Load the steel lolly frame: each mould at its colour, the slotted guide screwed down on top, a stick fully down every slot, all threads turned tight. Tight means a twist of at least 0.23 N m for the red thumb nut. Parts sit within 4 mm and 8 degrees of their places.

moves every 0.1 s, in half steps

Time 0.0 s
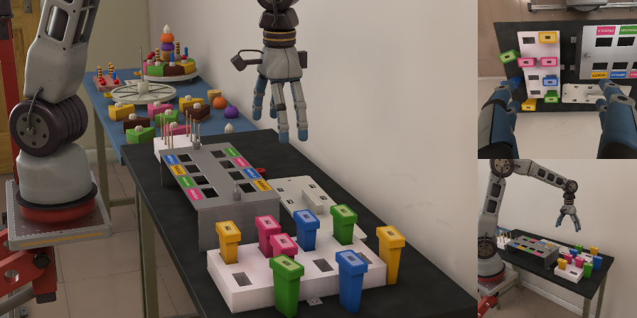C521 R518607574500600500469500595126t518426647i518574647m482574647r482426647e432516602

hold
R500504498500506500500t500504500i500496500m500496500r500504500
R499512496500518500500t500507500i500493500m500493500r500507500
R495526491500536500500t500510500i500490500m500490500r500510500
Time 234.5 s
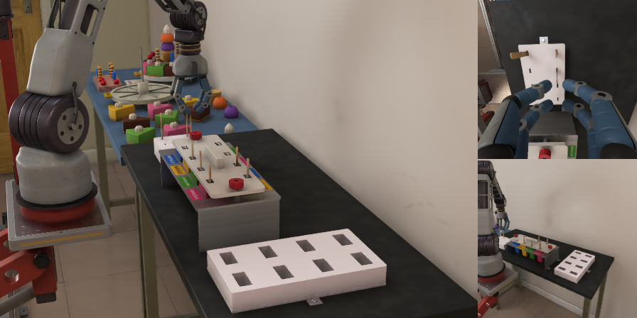C521 R465642724500600499595500531016t518484647i518516647m482516646r482485646e425524658

hold
R500500498
hold
hold
R500508500i500499500m500499501
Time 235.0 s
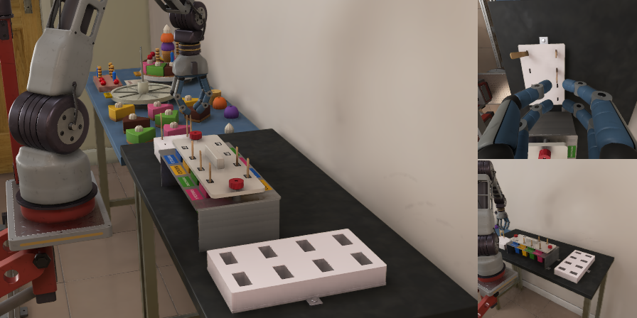C521 R465642724500600499595500531016t518484647i518516647m482516646r482485646e425524658

R500516500
R500526500m500499500
R500530500
R500528500
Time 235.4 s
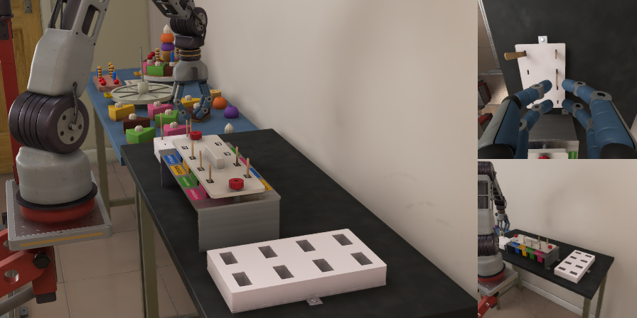C521 R465647724500600499595500531015t518484647i518515647m482515647r482485646e427525660

R500522500
R500512500
hold
hold
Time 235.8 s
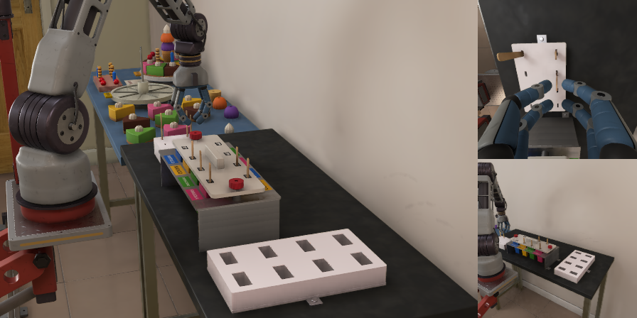C521 R465649723500600499595500531015t518484647i518515647m482515646r482485646e427526661

Rt500504500i500496500m500497500r500503500
Rt500506500i500494500m500495500r500504500
Rr500504500
Rt500506500i500494500m500495500r500504500
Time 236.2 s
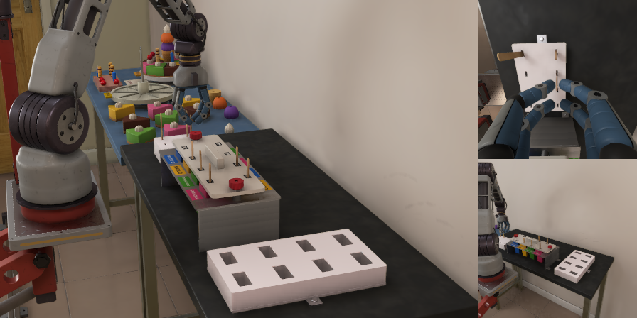C521 R465649723500600499595500531004t518490647i518510647m482510646r482488646e427526661

Rt500505500i500494500m500495500r500504500
Rt500505500i500495500m500495500r500504500
Rt500501499i500499499m500495500r500505500
Rm500497500r500505500
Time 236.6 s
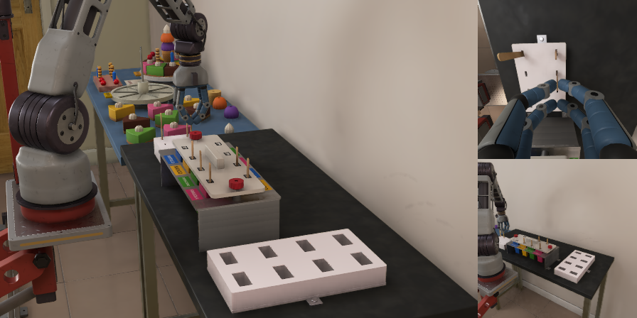C521 R465649723500600499595500531000t518492647i518508648m482506647r482492647e427526661

Rt500507497i500489496m500493497r500506497
Rt500516492i500476488m500480488r500519489
Rt500524487i500466479m500469479r500529480
R500492500t500525485i500464476m500468478r500531479
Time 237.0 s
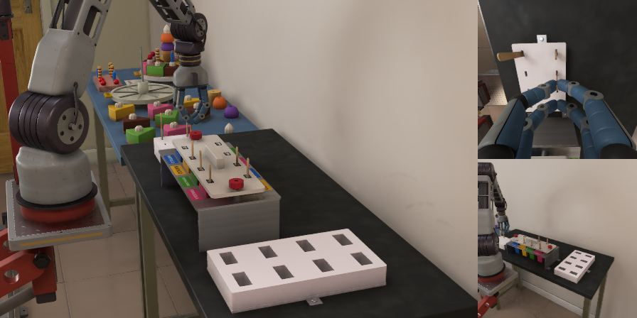C521 R465649723500600499595500531000t518494646i518506647m482504646r482494645e427526661

R500478500
R500454500
R500430500
R500408498
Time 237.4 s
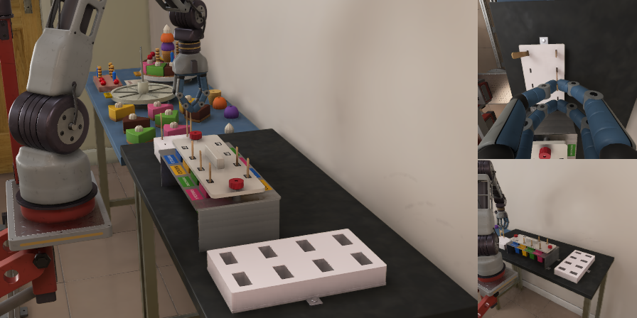C521 R465639723500600500595500531000t518495646i518506647m482504646r482495645e425523657

R501394494
R504392482
R511398467500500500500
R520416444
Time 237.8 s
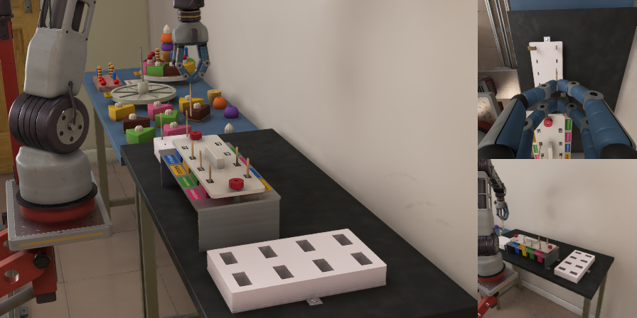C521 R467617719500600500595500531000t518495646i518506647m482504646r482495645e420518647

R527438421
R533464404
R536484396
R537496394
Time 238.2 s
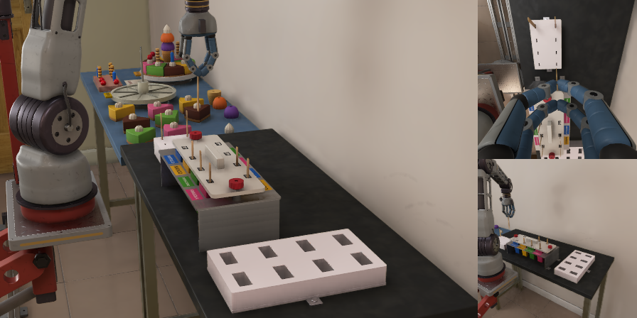C521 R474610699500600500595500531000t518495646i518506647m482504646r482495645e416514634

R537500394
R537500394
R537500394
R535500394
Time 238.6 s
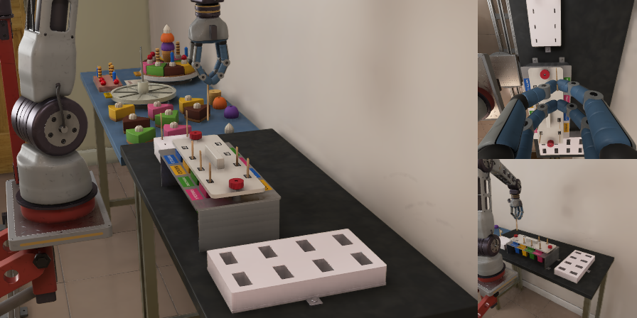C521 R481610677500600501595500531000t518495646i518506647m482504646r482495645e412512625

R535500394
R537500394
R537502394
R536510402
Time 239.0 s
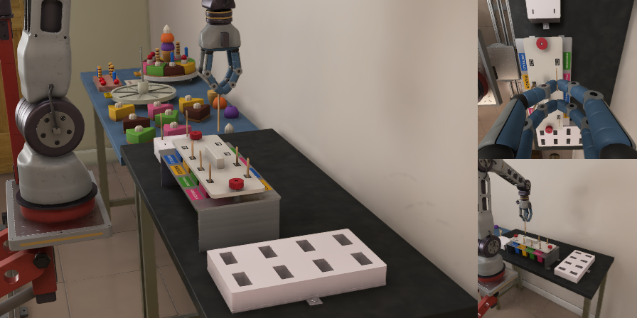C521 R489610656500600501595500531000t518495646i518506647m482504646r482495645e409511619

R530524415
R521534438
R511534467
R504526488
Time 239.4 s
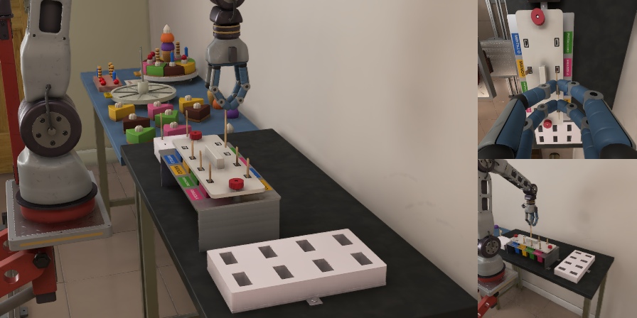C521 R493617645500600500595500531000t518495646i518506647m482504646r482495645e412511618

R502514498
hold
hold
hold
R500506500498500498500
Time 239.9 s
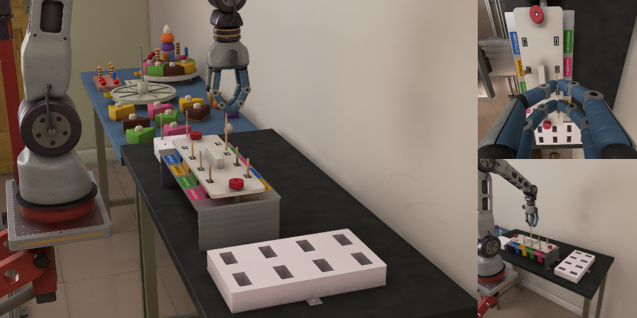C521 R493618645500600500595500531000t518495646i518506647m482504646r482495645e413511618

R500514500499498494500
R498520500
R498522500498500498500
R500526500
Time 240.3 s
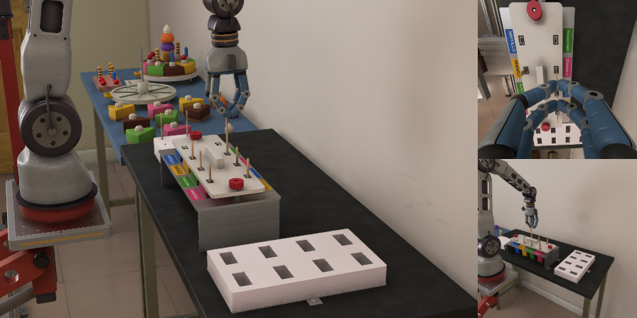C521 R493621645503600499595498531000t518495646i518506647m482504646r482495645e413511618

R500532500
R500548500
R500562500
R500570500
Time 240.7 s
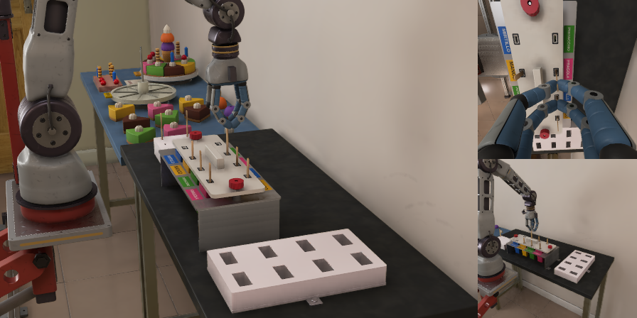C521 R493629645503600499595498531000t518495646i518506647m482504646r482495645e417512620

R498568500
R498556500
R498540500
R500522498
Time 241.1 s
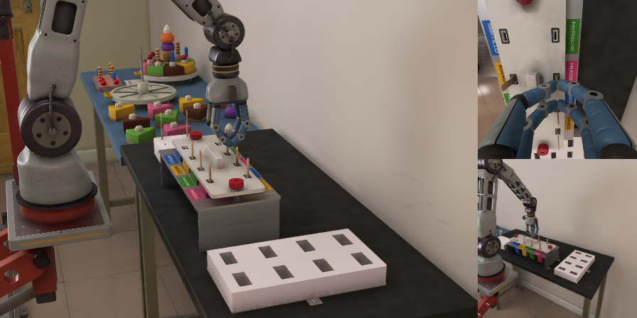C521 R493639645503600499595498531000t518495646i518506647m482504646r482495645e423513622

R500512498
hold
R498506500
Rt501518490i500472483m500475485r500524486
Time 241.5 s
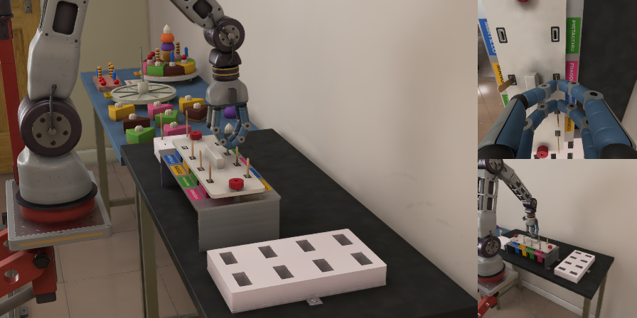C521 R493640645503600499595498531000t518495646i518506647m482504646r482495645e424514622

Rt500506497i500490496m500491496r500509496
R500504502t500499500i500500501m500500501r500500501
Ri500501500m500501500r500499500
R500504500
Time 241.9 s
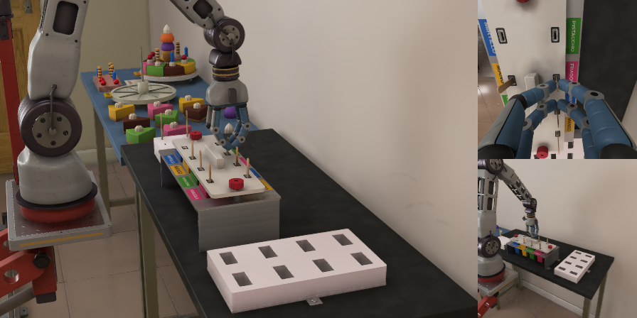C521 R493640645503600499595498531000t518493646i518508648m482506647r482492646e424514622

R500500498t500500499i500500499m500500499r500500499
Rt500497499i500502499m500502499r500498499
Rt500493500i500507499m500507500r500494500
Rt500491500i500510499m500508500r500492500
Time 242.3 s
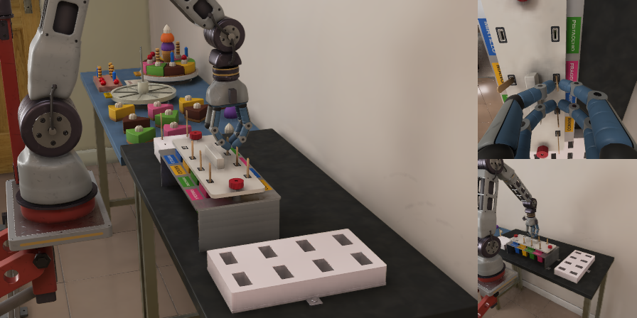C521 R493640645503600499595498531008t518488646i518512647m482510646r482489646e424514622

Rt500494501i500507500m500507501r500494501
Ri500503500
R498498502m500502500
R495488507i500499500
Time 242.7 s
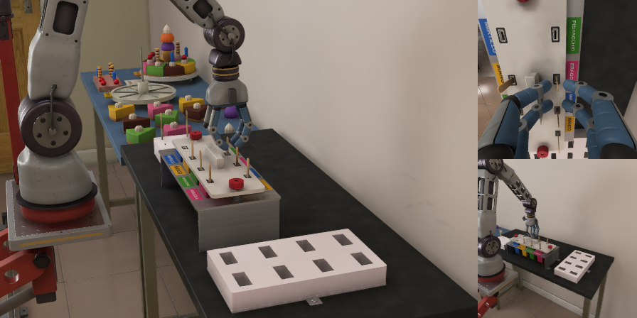C521 R492639645503600499595498531017t518484647i518517646m482515646r482485646e424514622

R487478518m500501500r500499500
R473476547
R460480573
R449488592502500502500
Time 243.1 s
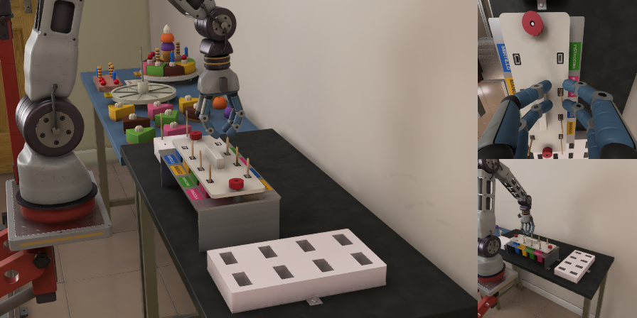C521 R486635656503600498595498531016t518484647i518516646m482515646r482484646e419513623

R444494599
R441498603
R440500603
R442500601
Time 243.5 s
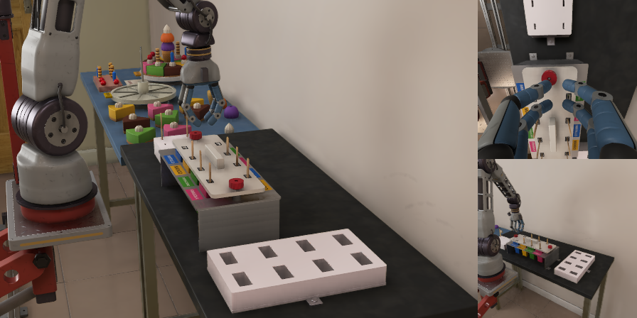C521 R474635677502600499595498531016t518484647i518516646m482515646r482484646e416513628

R441500603502500502500
R441500603
R443500603
R443500603504500503500
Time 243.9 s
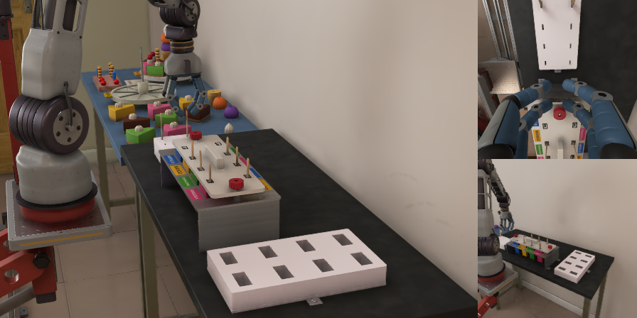C521 R462634698502600499595499531016t518484647i518516646m482515646r482484646e416514636

R441502603
R441504603
R444508601
R447518596502500502500
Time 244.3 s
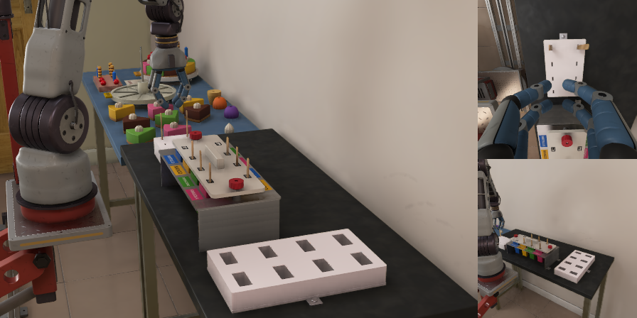C521 R450636718501600500595499531016t518484647i518516646m482515646r482484646e416517647

R452526584
R468530558
R482528530
R495518509
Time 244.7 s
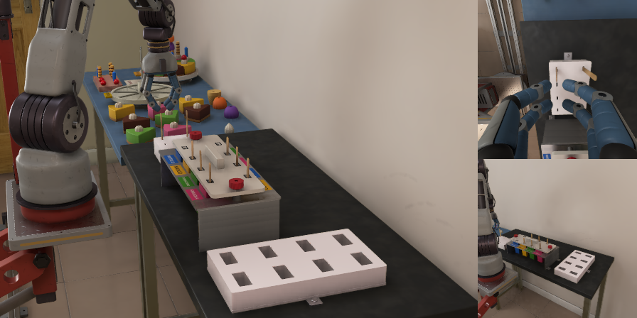C521 R444642729500600500595500531016t518484647i518516646m482515646r482484646e416521658

R497508504
hold
hold
R500508498t500501500i500499500m500499500r500501500
R500516498t500503499i500496499m500496499r500504499
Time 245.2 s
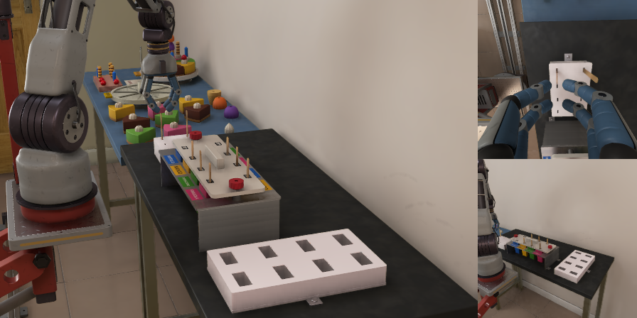C521 R444642729500600500595500531016t518484647i518516646m482515646r482484646e416522659

R500526498t500501500i500499500m500499500r500501500
R500530500
R500530500
R500522500m500501500
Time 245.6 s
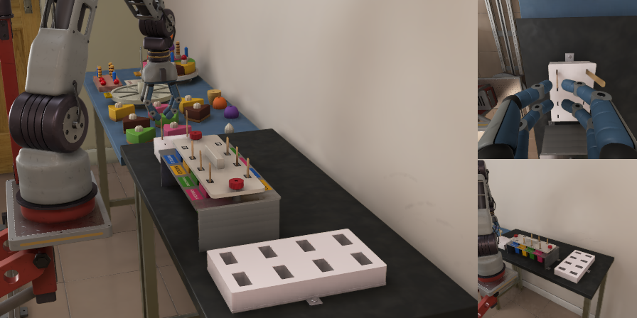C521 R444648729500600500595500531013t518485647i518514646m482514646r482485646e417523661

R500512500
hold
hold
Rt500502500i500499500m500499500r500501500
Rt500505500i500496500m500496500r500504500
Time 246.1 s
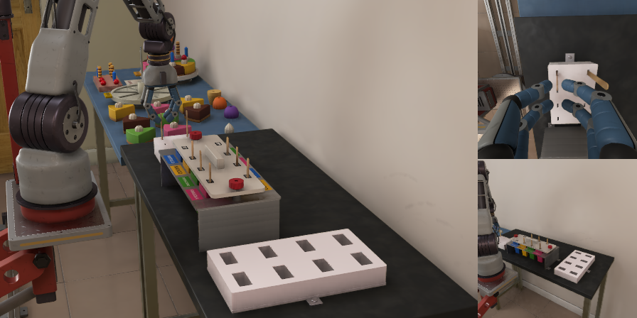C521 R444650729500600500595500531013t518485647i518515646m482514646r482485646e418524662

hold
Rt500505500i500495500m500496500r500504500
Rt501505500i500495500m500496500r500504500
Rt501505500i500495500m500496500r500504500
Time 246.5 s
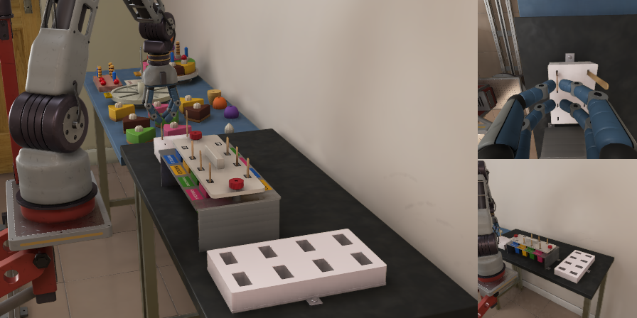C521 R444650729500600500595500531002t518492647i518510646m482510646r482490646e418524662

Rt500504500i500495500m500496500r500504500
Rt500500499i500500499m500495500r500504500
Rt500505498i500493497m500495498r500505498
Rt500514493i500480490m500483491r500517491
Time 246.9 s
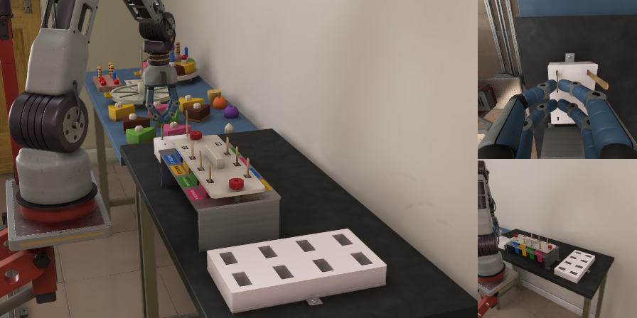C521 R444650729500600500595500531000t519494647i518508646m482506646r482493646e418524662

Rt500522488i500469482m500472482r500528482
Rt500524485i500466478m500469479r500531479
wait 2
R500484500t500523486
R500464500
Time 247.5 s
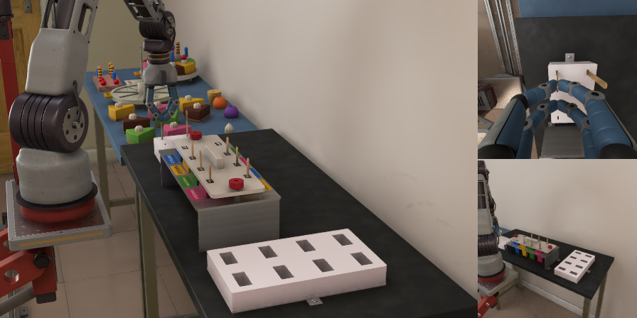C521 R444648729500600500595500531000t519495646i518507646m482505645r482495645e417524662

R500436500
R502414500
R501394496
R503388490
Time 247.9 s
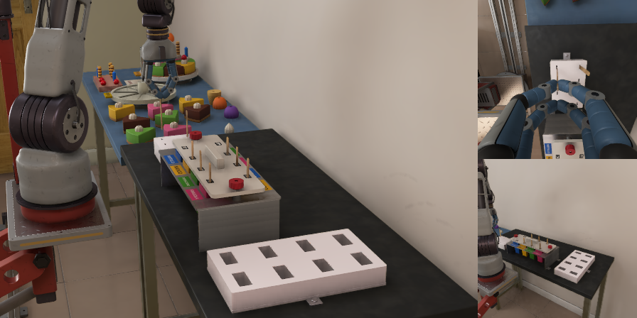C521 R444629728500600500595500531000t519495646i518507646m482505645r482495645e414519653

R508394471
R517408448
R525430423
R529456405
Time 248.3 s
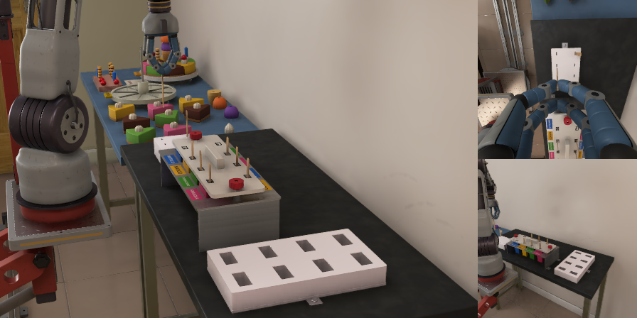C521 R448612716500600501595500531000t519495646i518507646m482505645r482495645e410514639

R533478393
R533492389
R536500388
R536502388
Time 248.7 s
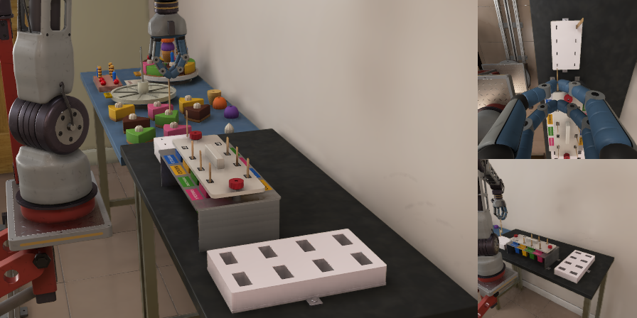C521 R455610694500600501595500531000t519495646i518507646m482505645r482495645e405511624

R535502390
R533500389
R533500389
R533504389
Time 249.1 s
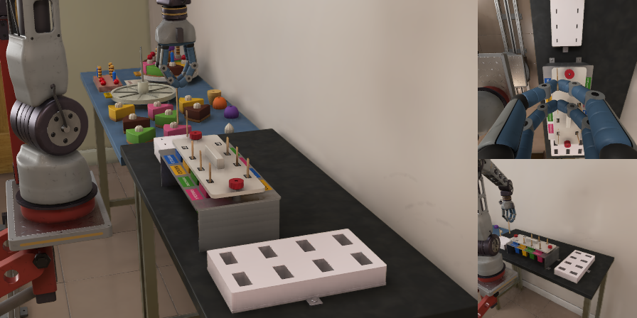C521 R462610671500600501595500531000t519495646i518507646m482505645r482495645e398510613

R532516401
R527528419
R517534450
R507534477
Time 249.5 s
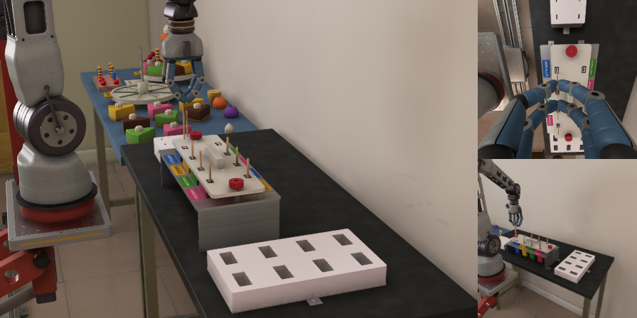C521 R467616657500600501595500531000t519495646i518507646m482505645r482495645e394510611

R503522494
hold
R500500500
hold
R500502500
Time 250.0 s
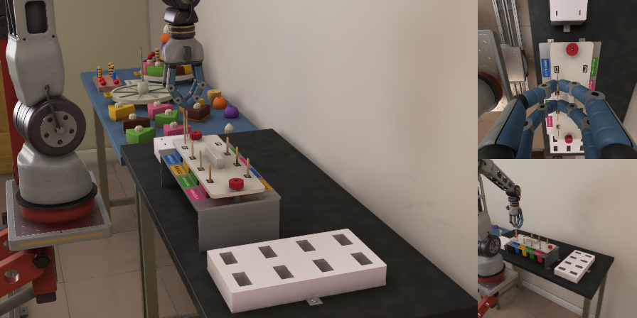C521 R467618656500600500595500531000t519495646i518507646m482505645r482495645e396510612

R498508500498500498500
R496514499
R496518501498500498500
R500522500
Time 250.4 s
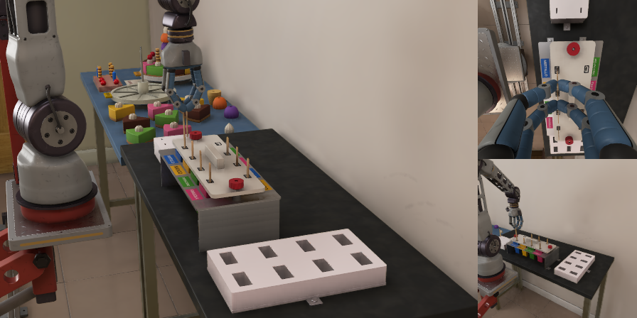C521 R466621656501600499595499531000t519495646i518507646m482505645r482495645e396510612

R500526500
R500530500
R500546500
R500560500
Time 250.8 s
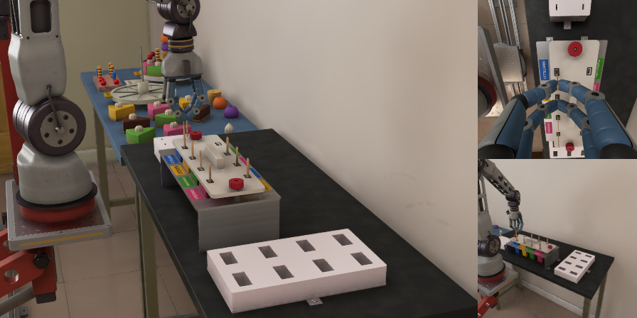C521 R467627657501600500595499531000t519495646i518507646m482505645r482495645e399510614

R500568500
R498566500
R500554500
R500538498
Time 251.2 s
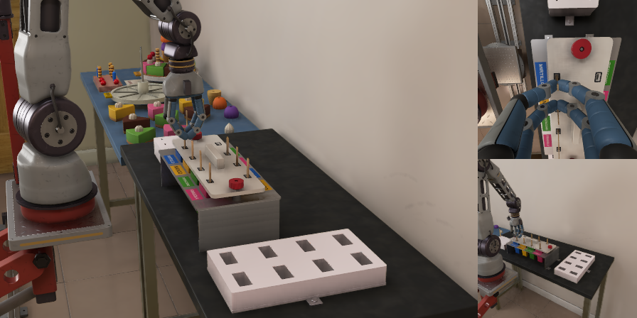C521 R466638657501600500595499531000t518495646i518507646m482505645r482495645e407511619

R500522498
hold
hold
hold
R500504502t500512494i500482491m500484491r500516491
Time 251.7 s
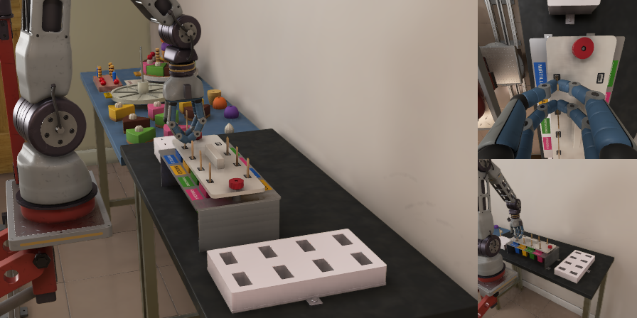C521 R467640656501600500595499531000t519495646i518507646m482505645r482495645e408511620

Rt500499500i500499500m500499500r500501500
Ri500501500m500501500r500499500
R500502498
Rt500500499m500500499r500500499
Rt500499499i500500499m500500499r500500499
